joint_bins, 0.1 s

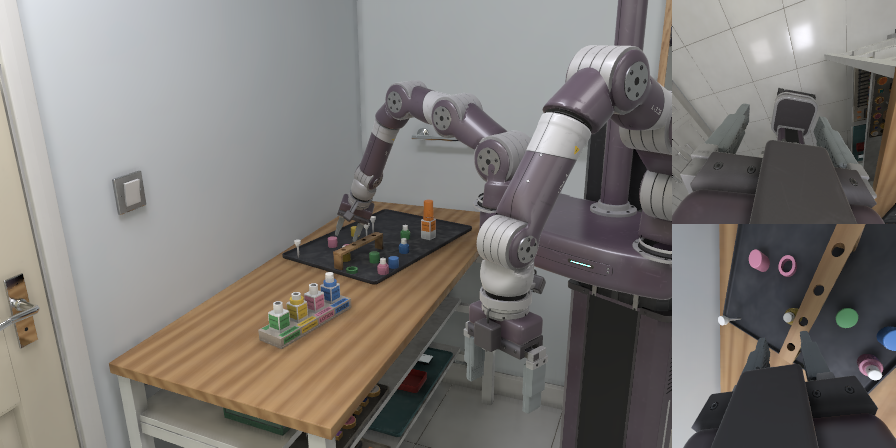R joints 88 61 9 82 80 1 -32, 87 -756 106, 4 -47 -88, -70 61 -36, 45. L joints -2 35 14 95 0 37 2, 482 172 212, 0 0 -100, 0 -100 0, 94. Torso joints 800. Base. Camera 1115 688 742, -53 -78 -32, -81 58 -5

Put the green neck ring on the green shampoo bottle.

130 125 132 127 118 135 116 123 128 128 128 128 128 128 128 255 128 128 128 128
